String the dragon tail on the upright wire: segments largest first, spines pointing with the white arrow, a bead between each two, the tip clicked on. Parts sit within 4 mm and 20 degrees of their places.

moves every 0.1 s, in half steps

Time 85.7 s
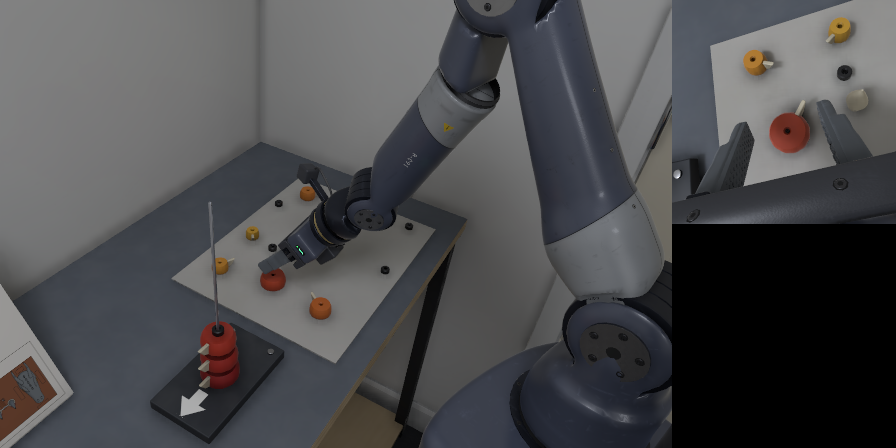C537 R490654428442576531548500588057e546530388

R502498499
hold
R501498497
hold
R502498499
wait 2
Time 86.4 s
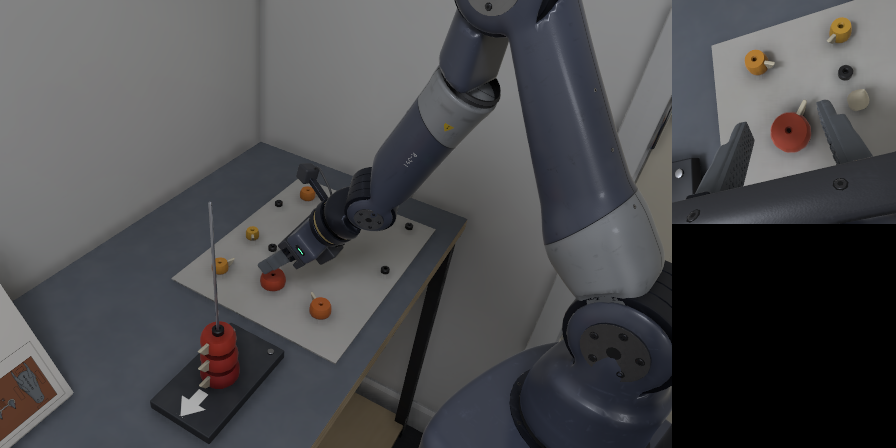C537 R490654428442576531548500588057e546530388

R498512501
R494526502
R493538500
R494542502
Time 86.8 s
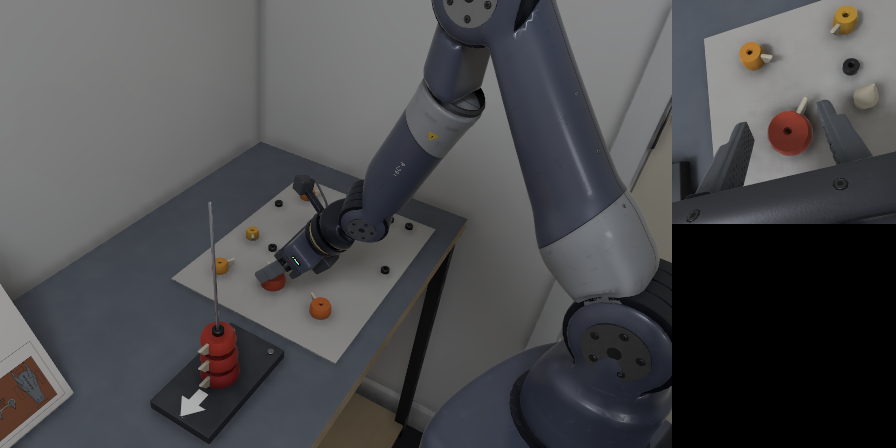C537 R488660428443576531548500588057e542534391

R498538501
R500528500
R502514499
hold
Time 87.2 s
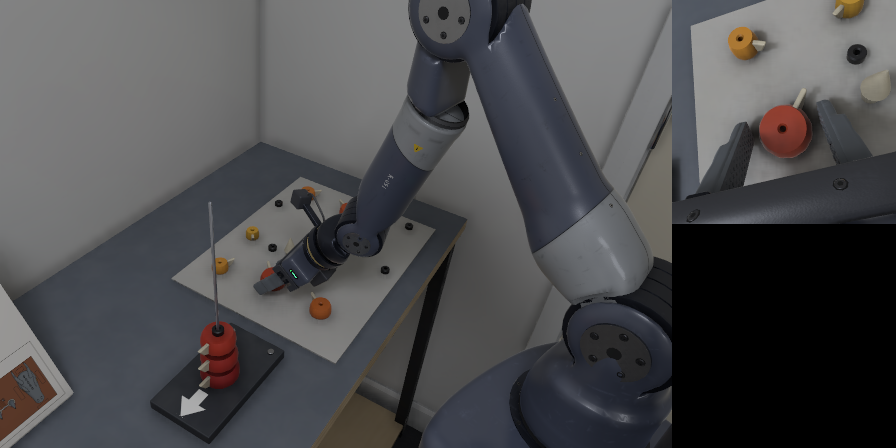C537 R488666428442576531548500588057e538539394

hold
hold
R501498502500500500460
R501498502500500500460
R502498499500500500460
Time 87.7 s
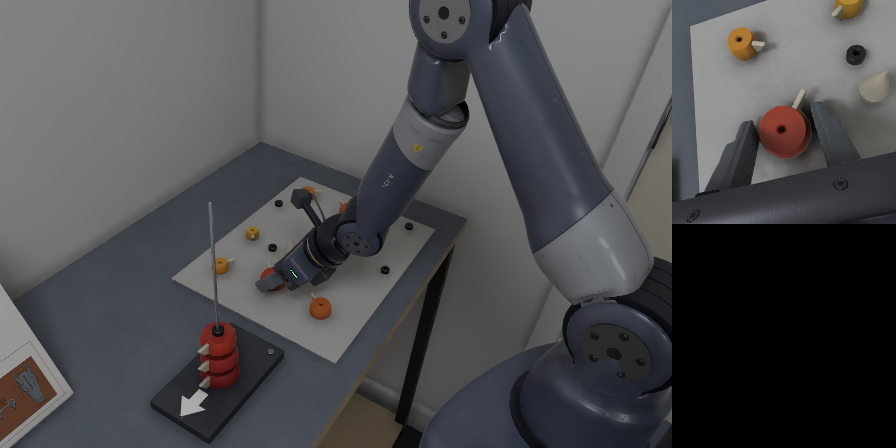C537 R488665428442576531548500588043e538539394

R502498499500500500460
R502498499500500500490
R502498499501500502490
R502488499501500502490
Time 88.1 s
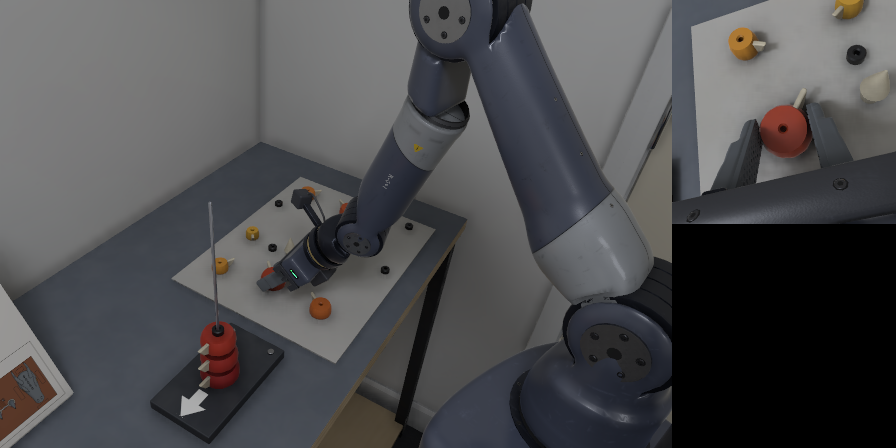C537 R488665428442575531548500588041e538539394

R502468499500500500500
R501444497500498500500
R500428493500494500500
R498428489500490500500
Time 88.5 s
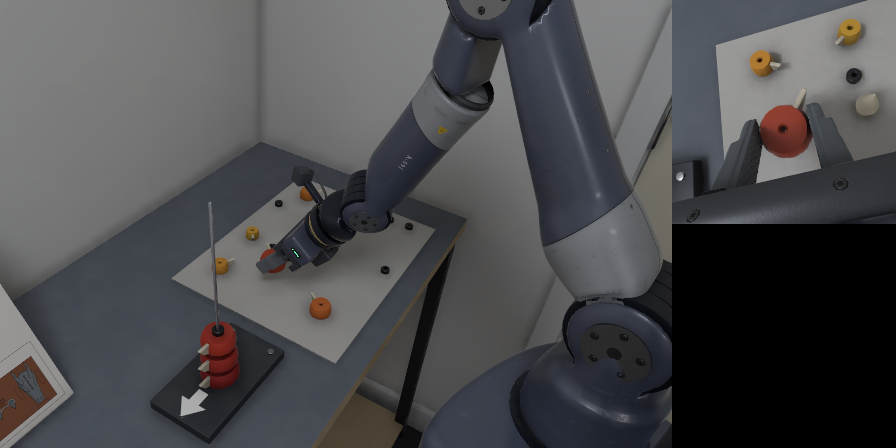C537 R488653427441575530545500589041e545531388

R497446488500484500500
R497462488498478501500
R499468487498474501500
R498466482500468500500
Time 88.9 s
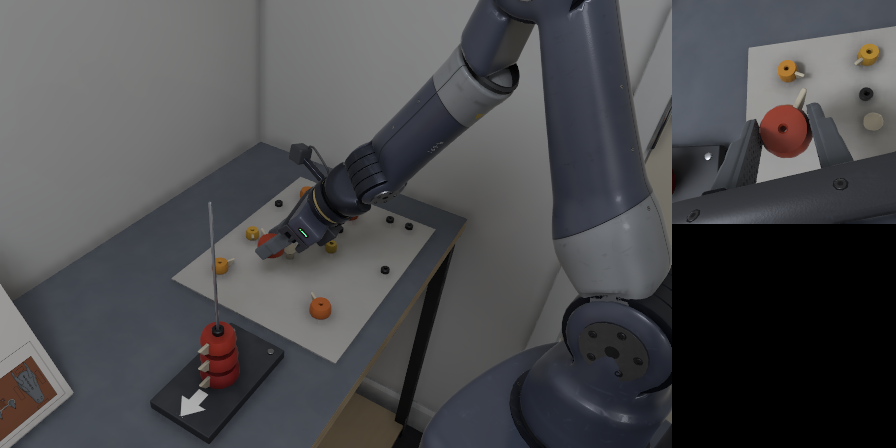C537 R487644424437575519529500596041e552526385

R496462479499460498500
R495456473499454498500
R494450468500446500500
R495446465500442500500
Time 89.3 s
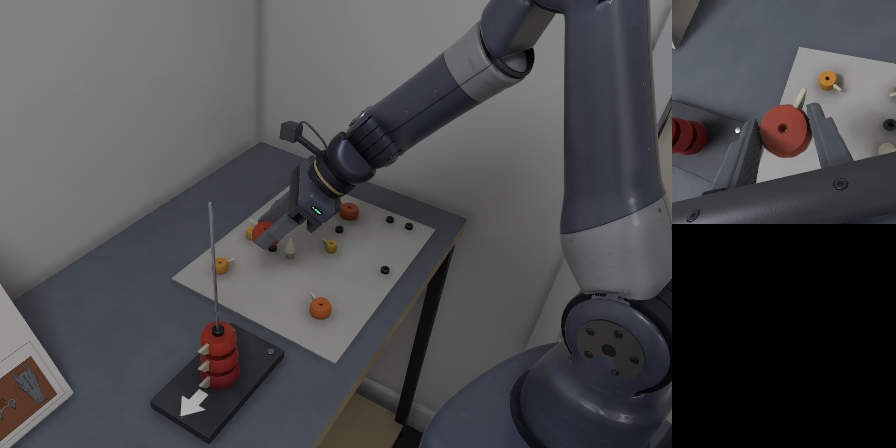C537 R485634419434575496493500600041e558522383

R495446463499440498500
R494444461499438498500
R492444460500440500500
R490446459500440500500
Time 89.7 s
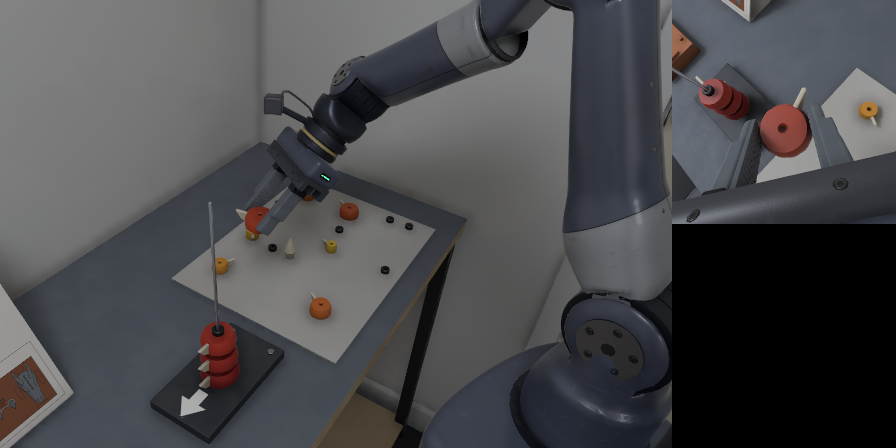C537 R483622410443576468450500587041e559521382

R492446458500438500500
R493448459498440501500
R492446460498440501500
R492446460498440501500
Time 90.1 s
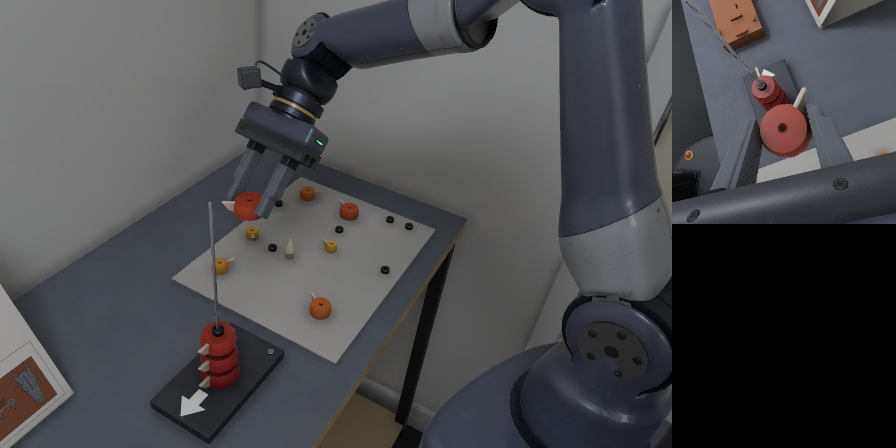C537 R480610401464576446417500555041e556523382

R492446460498440501500
R493446459498442501500
R493446459500440500500
R493444459500442500500
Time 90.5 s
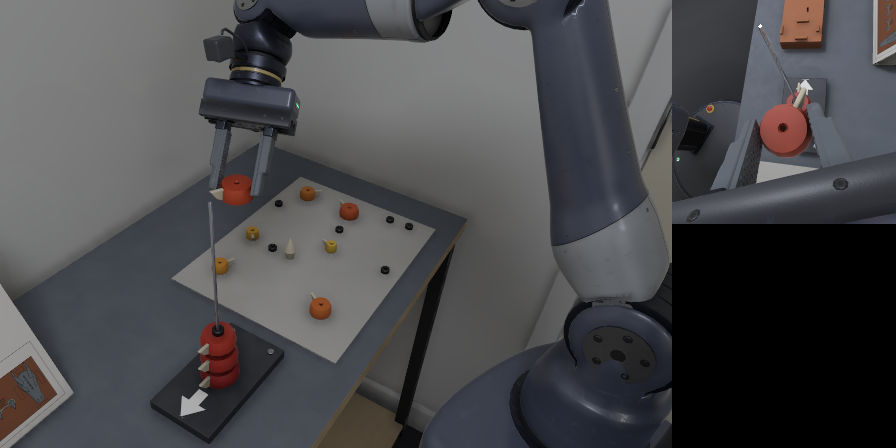C537 R478598393491576436401500513041e548526381

R493442459499446498500
R492444460497458499500
R493452467498478501500
R496468479
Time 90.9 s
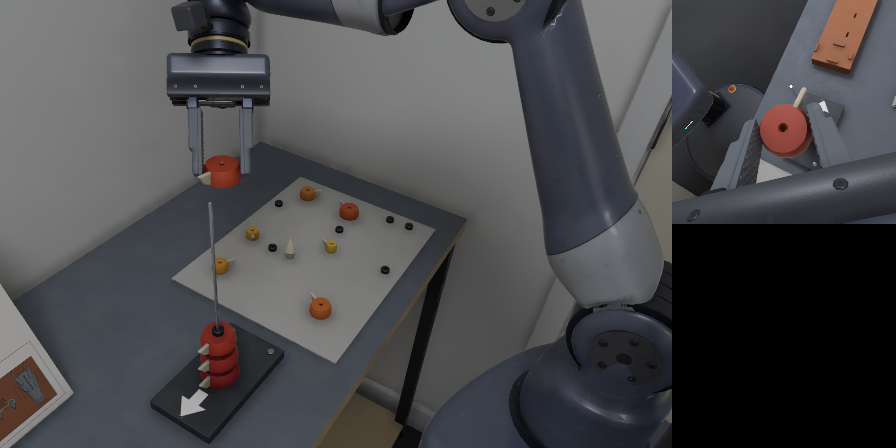C537 R476587385508576435401500488041e542528379

R501484490
R501496497500500500500
hold
hold
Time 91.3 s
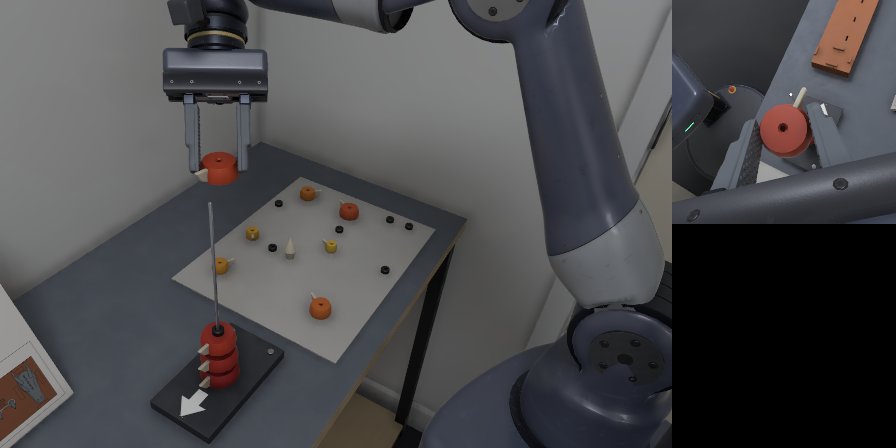C537 R476587384508576435401500488041e542528378

hold
hold
R506498501
hold
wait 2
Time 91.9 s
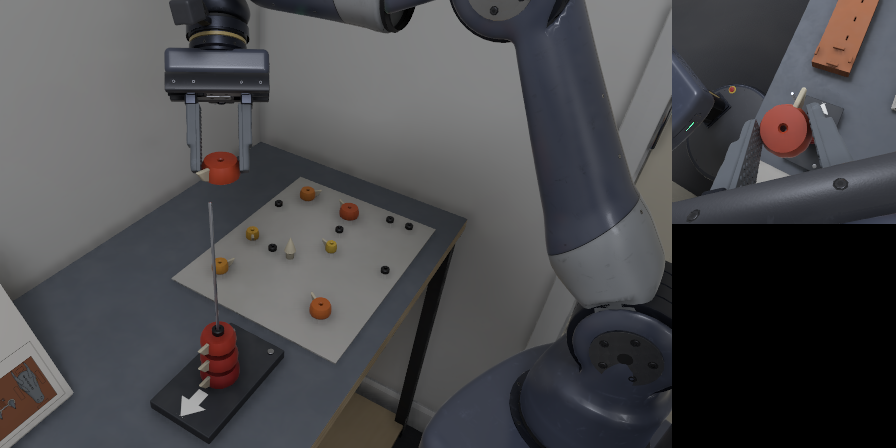C537 R476587384508576435401500488041e543528378

R500500481
R496502464
R495502458
R496502464
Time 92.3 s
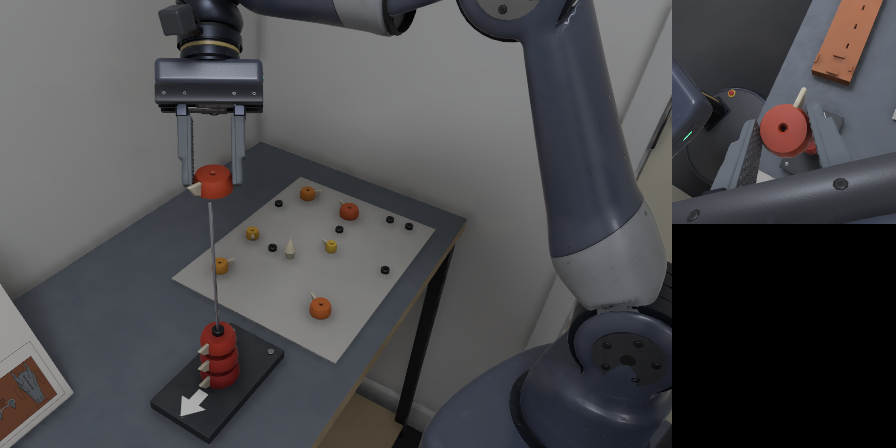C537 R475587377508576435401500488041e543527375

R499504477
R502504489
R502506496
R502510499
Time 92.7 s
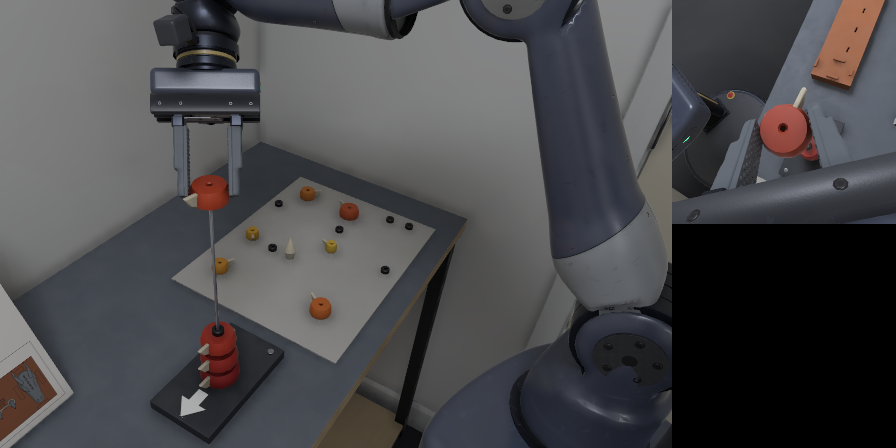C537 R474589375508576435401500488041e543526374

R503520501
R503528501
R503542501
R503554501500498500500
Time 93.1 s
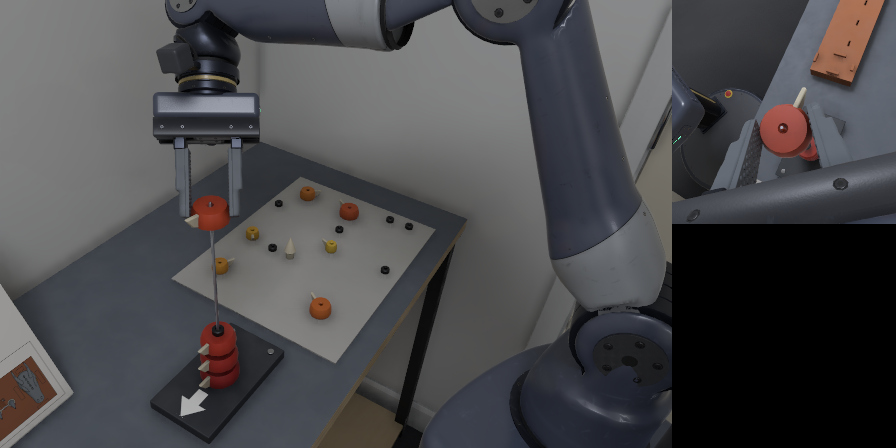C537 R474597375508576435401500488041e542527375

R503570501500496500500
R503580501500494500500
R503586501500494500500
R503586501500494500500
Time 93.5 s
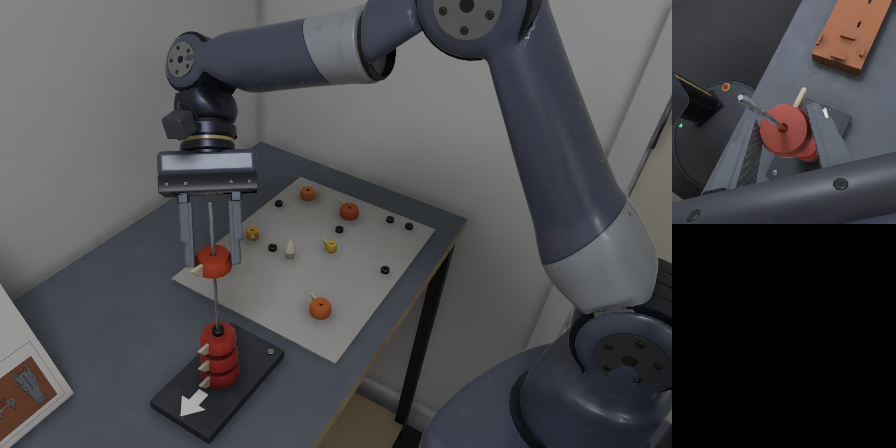C537 R474615375511575435401500483041e536532377

R503586501501492502500
R504588500501492502500
R503574501
R503562501500498500500
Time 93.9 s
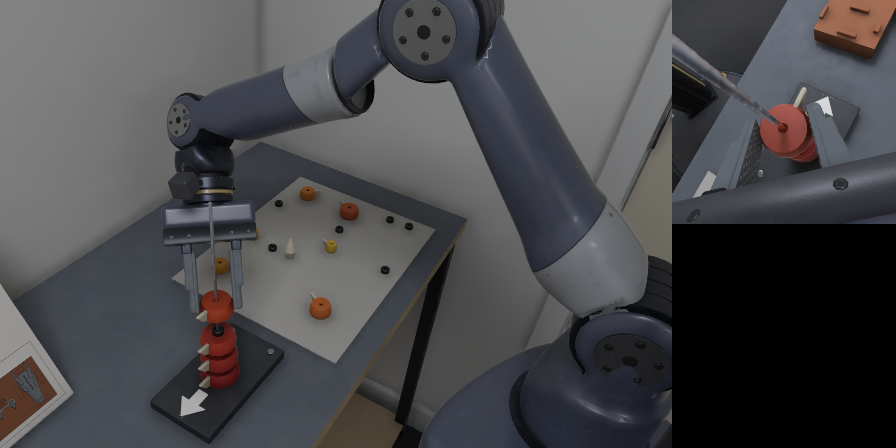C537 R475632375514576436402500479041e529539380

R503544501
R502528499
R502512499
hold
